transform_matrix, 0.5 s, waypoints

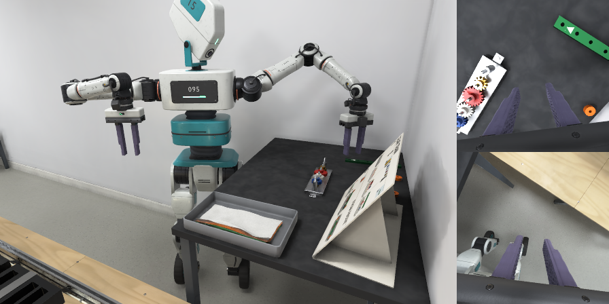R 382 -204 183, 0 -1 -100, 4 -100 1, 40. L 142 679 107, 0 0 -100, -36 93 0, 50. Base. Camera 1315 287 538, -93 -12 -35, -11 99 -3
right matrix: 0.999 0.039 0.004 0.382 0.039 -0.999 -0.007 -0.204 0.003 0.007 -1.000 0.183; gripper: 0.040
left matrix: -0.933 -0.359 0.003 0.142 -0.359 0.933 0.000 0.679 -0.003 -0.002 -1.000 0.107; gripper: 0.050
base: 0.000 0.000 0.000

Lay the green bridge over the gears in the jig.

left matrix: -0.575 -0.818 0.004 0.070 -0.818 0.575 0.003 0.754 -0.005 -0.002 -1.000 0.093
